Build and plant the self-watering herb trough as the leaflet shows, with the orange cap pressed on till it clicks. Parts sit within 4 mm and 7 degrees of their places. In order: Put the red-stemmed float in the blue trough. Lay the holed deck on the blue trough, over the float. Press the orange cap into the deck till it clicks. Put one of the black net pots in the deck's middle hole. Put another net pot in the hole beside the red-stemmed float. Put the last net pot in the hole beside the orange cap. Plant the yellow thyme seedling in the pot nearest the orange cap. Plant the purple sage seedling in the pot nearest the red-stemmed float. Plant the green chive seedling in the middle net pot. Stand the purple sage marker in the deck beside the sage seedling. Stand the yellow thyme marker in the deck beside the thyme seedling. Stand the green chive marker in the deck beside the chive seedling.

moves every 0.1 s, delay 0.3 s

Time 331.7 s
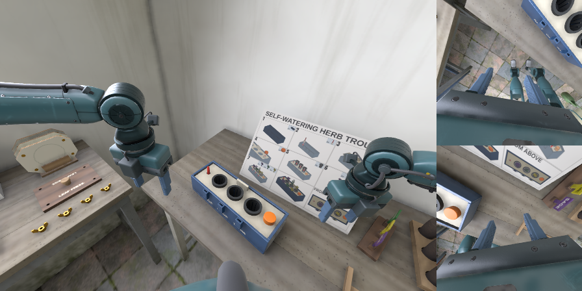C538 R583608309500600500600500500061e633541250 L460586317500600500596500472067e390520291 E504538

R551500482
R549501482500500499500
R549501482
R550501482e497504470 Le500500500
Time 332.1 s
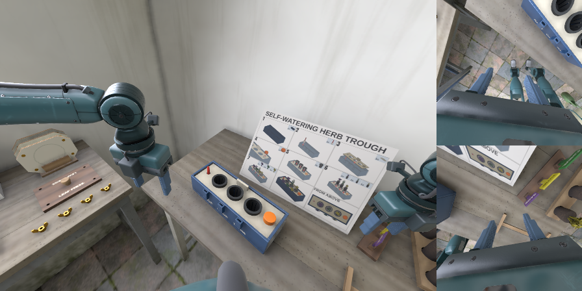C538 R605607300499600500600501500058e635541230 L460586317500600500596500472067e390520291 E504538

R550503482
R547504483
R538505485
R529505489
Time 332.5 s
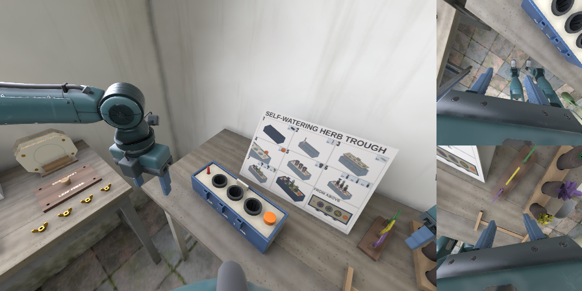C538 R627607292500600500600500500058e634542217 L460586317500600500596500472067e391520291 E504538

R518505494
R510504497
R505503498
R502502499
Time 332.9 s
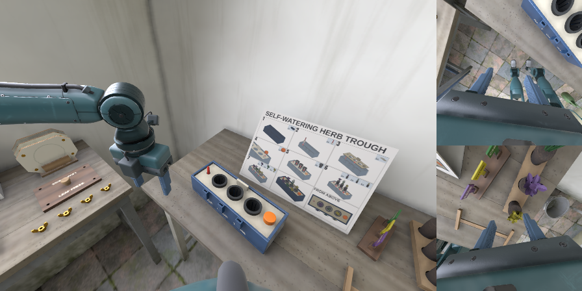C538 R642610286500600500600500500058e633542213 L460585317500600500596500472067e391520291 E504538

hold
hold
hold
hold
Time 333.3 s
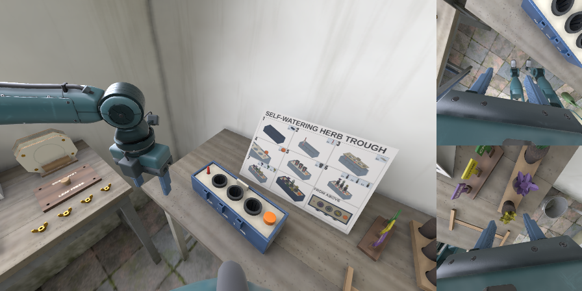C538 R644611286500600500600500500058e633542213 L460585317500600500596500472067e391520291 E504538

hold
R500500501
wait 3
R499512500500500500497
R499525499500500500496
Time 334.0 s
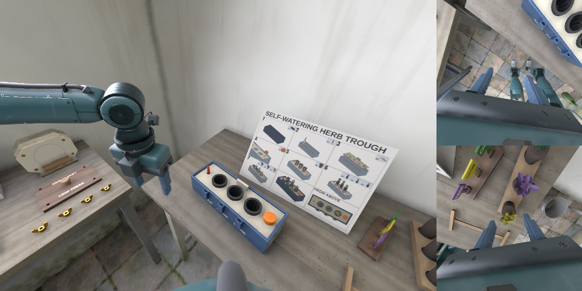C538 R644611286500600500600500500058e633542213 L460585317500600500596500472067e391520291 E504538

R500531499
R500529500500500500497
R500521500
R500512500501500500497
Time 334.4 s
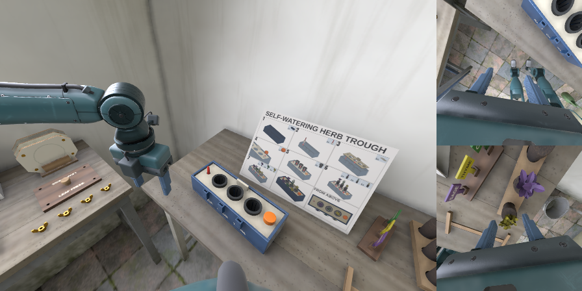C538 R644619286500600500600500500054e633542215 L460585317500600500596500472067e391520291 E504538

R500506500
R500503500
hold
hold
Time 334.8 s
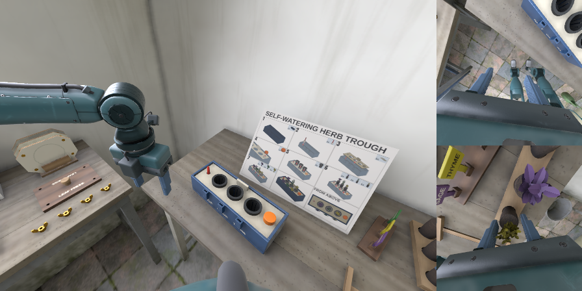C538 R644626286500600500600500500048e634542218 L460585317500600500596500472067e391520291 E504538

R500500500500500500497
R500500500500500500496
hold
R500500500500500500497
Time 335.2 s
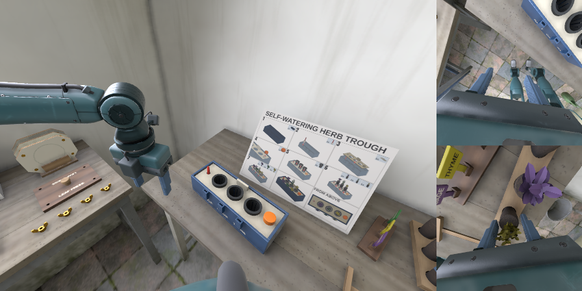C538 R644626286500600500600500500045e634542218 L460585317500600500596500472067e391520291 E504538

hold
hold
R500500500500500500497
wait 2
R500500500500500500497
hold
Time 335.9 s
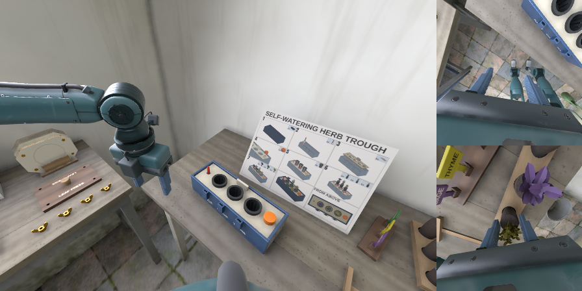C538 R644626286500600500600500500039e634542218 L460585317500600500596500472067e391520291 E504538

R500497500
R500486500e498502494
R497473501500500500497e498503490
R486465505500500500496e498503493
R473462510500500500508
R462467514
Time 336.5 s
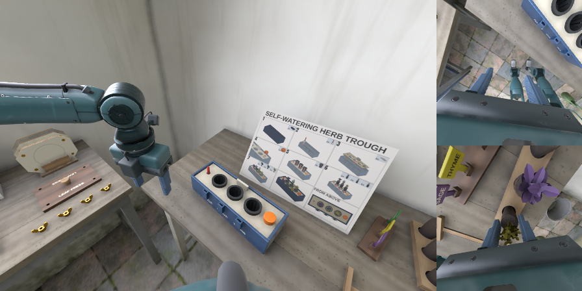C538 R644622286500600500600500500037e633542215 L460585317500600500596500472067e390520291 E504538

R455475517499500500508
R452482518
R450486519
R449489519500500501500
